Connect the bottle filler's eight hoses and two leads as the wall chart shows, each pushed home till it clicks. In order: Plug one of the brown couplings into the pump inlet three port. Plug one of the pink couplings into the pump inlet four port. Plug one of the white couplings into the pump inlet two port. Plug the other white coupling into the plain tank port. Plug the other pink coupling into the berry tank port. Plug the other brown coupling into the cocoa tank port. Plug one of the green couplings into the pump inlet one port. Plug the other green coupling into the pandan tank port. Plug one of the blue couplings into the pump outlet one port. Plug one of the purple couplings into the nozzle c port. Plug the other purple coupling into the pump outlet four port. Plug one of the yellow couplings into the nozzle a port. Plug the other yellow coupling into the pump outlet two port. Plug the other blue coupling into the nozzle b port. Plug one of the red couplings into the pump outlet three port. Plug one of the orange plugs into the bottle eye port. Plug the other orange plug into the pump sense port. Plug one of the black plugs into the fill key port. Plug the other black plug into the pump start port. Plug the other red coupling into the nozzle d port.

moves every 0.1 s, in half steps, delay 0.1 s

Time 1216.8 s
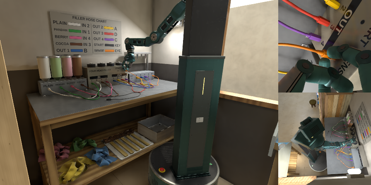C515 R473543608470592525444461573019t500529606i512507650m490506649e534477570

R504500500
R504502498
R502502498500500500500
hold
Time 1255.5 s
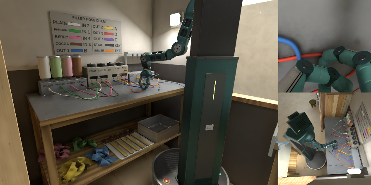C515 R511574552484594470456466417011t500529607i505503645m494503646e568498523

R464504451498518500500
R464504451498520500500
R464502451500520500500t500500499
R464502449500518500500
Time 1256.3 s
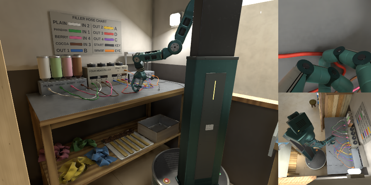C515 R495574532476594476435466432011t500529606i505503645m494503646e560496519

R464502449500524500500
R464502449500524500500
R464502449498526500500
R464504449498526500500
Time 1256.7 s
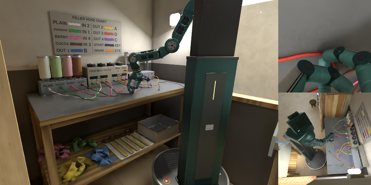C515 R487574521472594481423466445011t500529606i505503645m494503646e553493516

R464502449500526500500
R464502447500524500500
R466502451498522500500
R472502459498518500500
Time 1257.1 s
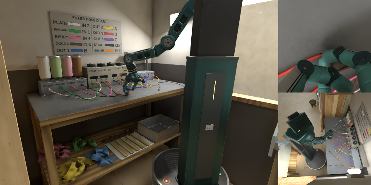C515 R480574511469594487414466461011t500529606i505503645m494503646e545489512

R483502475498512500500
hold
hold
R500502500500498500500
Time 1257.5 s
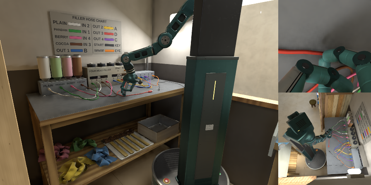C515 R477574507468594488412466468011t500529606i505503646m494503646e540486510

hold
hold
R500500500
R500496500
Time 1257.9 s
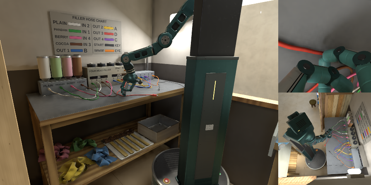C515 R477574507468594488412466467011t500529606i505503646m494503646e540486510

hold
Rm514492489
hold
hold
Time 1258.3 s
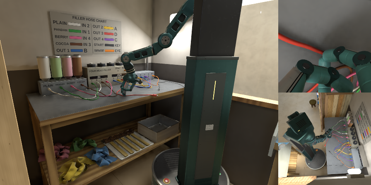C515 R477574507468594488412466467011t500529606i505503646m494503646e540486510

Ri502501505m499501504
Ri515509506m485508506
hold
hold
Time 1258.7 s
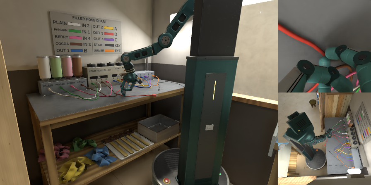C515 R477573507468594488412466467020t500529606i512507651m490506649e540486510

hold
Ri502501501
hold
hold
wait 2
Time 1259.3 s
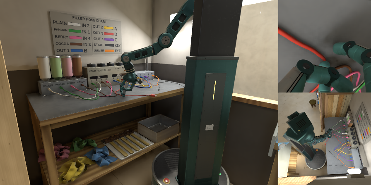C515 R477573507468594488412466467032t500529606i520512653m483510651e540486510

hold
hold
hold
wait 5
R500476500498500502500
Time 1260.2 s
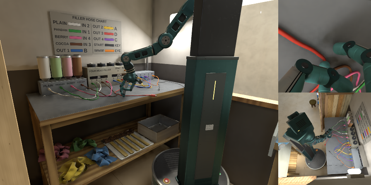C515 R477573507468594488412466467032t500529606i520512653m483510651e540486510

R504452502498504506500
R520440509498518510500
R541438518498536512500
R563454524497556514500
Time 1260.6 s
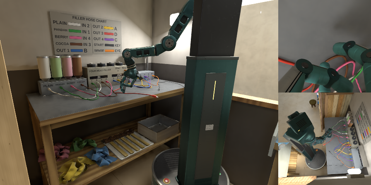C515 R478565507463592489412462472034t500529606i520512653m480512652e549491511

R575472531497572514500
R579482533499578514500
R577484533501578514500
R575486533504578512500
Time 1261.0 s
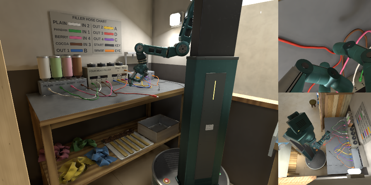C515 R493557514453588509414452516034t500529606i520512653m480512652e570499512

R573486533506578508500
R571488535506578506500
R571490537506578506500
R569492537506578504500
